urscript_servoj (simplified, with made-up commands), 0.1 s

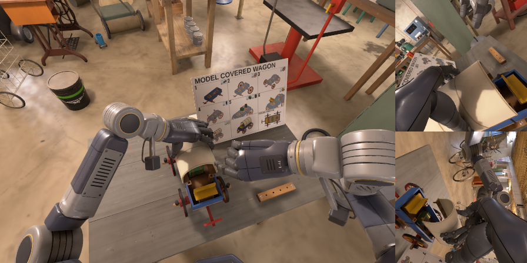R joints 20 68 -38 123 68 -97 -34, 399 -9 327, 66 11 -75, -16 99 0, 55, tips 15 -1 125, 15 95 125, 6 44 74, -10 40 66, -21 39 60. L joints 40 71 -59 89 96 -82 -36, 492 86 229, 3 -15 -99, -19 97 -15, 96, tips 7 11 123, 29 -106 121, 2 -106 121, -22 -106 119, -35 -118 92. Torso joints 535. Base. Camera 204 122 731, 57 -10 -81, -16 -99 2
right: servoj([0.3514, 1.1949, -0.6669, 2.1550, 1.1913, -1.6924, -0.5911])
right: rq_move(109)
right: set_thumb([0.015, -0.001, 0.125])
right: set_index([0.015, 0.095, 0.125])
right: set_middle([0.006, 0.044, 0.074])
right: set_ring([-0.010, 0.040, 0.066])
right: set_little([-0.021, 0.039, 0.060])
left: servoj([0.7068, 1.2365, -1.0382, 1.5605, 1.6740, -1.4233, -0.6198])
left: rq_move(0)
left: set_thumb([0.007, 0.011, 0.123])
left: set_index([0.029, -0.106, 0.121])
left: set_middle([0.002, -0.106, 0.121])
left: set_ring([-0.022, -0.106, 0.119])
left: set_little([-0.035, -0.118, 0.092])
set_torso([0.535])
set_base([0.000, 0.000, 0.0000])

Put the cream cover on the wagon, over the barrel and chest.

right: servoj([0.3499, 1.1986, -0.6642, 2.1541, 1.1940, -1.6941, -0.5888])
right: rq_move(110)
right: set_index([0.015, 0.094, 0.125])
left: servoj([0.7042, 1.1951, -1.0672, 1.5676, 1.6390, -1.3890, -0.6348])
left: rq_move(25)
left: set_thumb([0.007, -0.011, 0.127])
left: set_index([0.029, -0.098, 0.123])
left: set_middle([0.002, -0.100, 0.121])
left: set_ring([-0.021, -0.098, 0.120])
left: set_little([-0.034, -0.119, 0.092])
set_torso([0.534])
set_base([0.000, 0.000, 0.0002])
